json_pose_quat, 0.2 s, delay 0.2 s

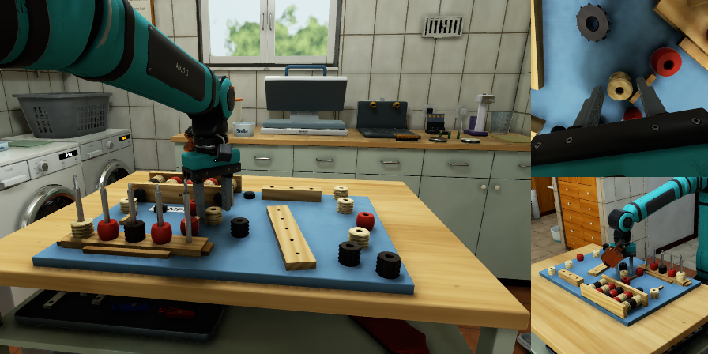R 616 -72 932, 0 0 -100, -67 74 -1, 50. Camera -37 -218 1180, 96 6 -26, 6 -100 0
{"arm": {"position": [0.616, -0.072, 0.932], "rotation": [0.002, -0.358, 0.934, -0.002], "gripper": 0.050}}

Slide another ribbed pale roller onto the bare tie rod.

{"arm": {"position": [0.615, -0.072, 0.931], "gripper": 0.023}}
